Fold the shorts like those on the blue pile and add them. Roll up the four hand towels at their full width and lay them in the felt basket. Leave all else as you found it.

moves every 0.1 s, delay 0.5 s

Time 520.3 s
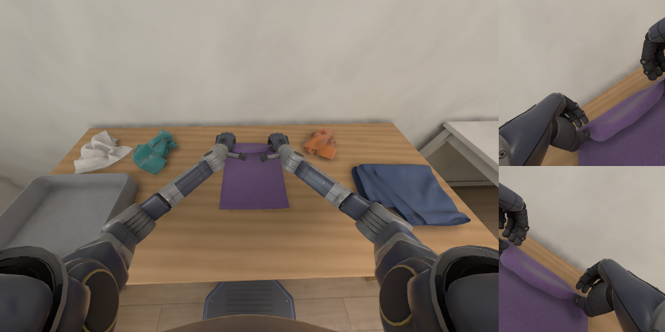C551 R525643396485585550491449585015t515532625i521562625m504563625r488560621l472561609e586609287 L479643398514585550493551414015t515468624i521439625m504438625r488439622l472437609e419612289 E500552

R503491509489499498500t500498500i500502500m500502500l500502500 L498491504490501501500r500498500
R501495509489499498500 L497496506489501502500m500499500l500499500
R500499510489499498500 L499499509489501502500
R500501511489499499500 L499501511489501501500
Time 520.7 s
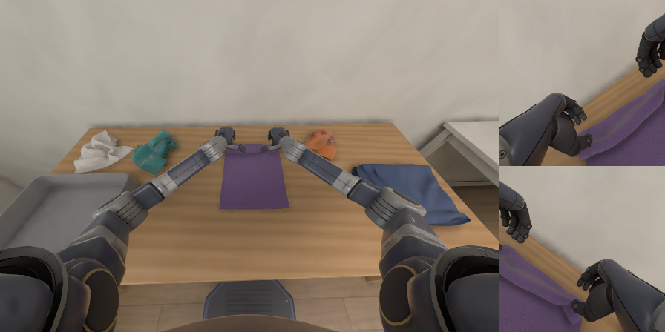C551 R526638396486590540490458590027t515526624i521568625m504568625r488569622l472570609e590600293 L479638397513591540492542409029t515475624i521432625m504432625r488431622l472429609e415605294 E500552

R500501510490499499500 L500501510490501501500
R499500505494499499500 L500500505494501501500
R499499500498500500500 L500499500498500500500
hold
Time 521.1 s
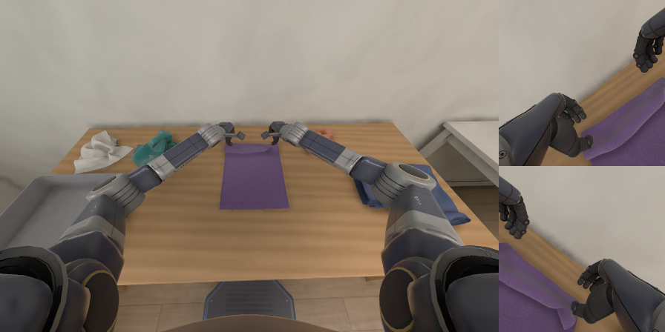C551 R527635400488596525487474596032t515523624i521570625m504571625r487571622l472573609e590585303 L478635400511596525490526404033t515477625i521430625m504429625r487429622l473427609e415595302 E500552

hold
R499507501497500499500t500499500i500501500r500501500l500501500 L501507503497500500500t500501500i500499500m500499500l500499500
R498515503494500499500 L502515508493500501500
R497518503492501499500 L502517510492499501500
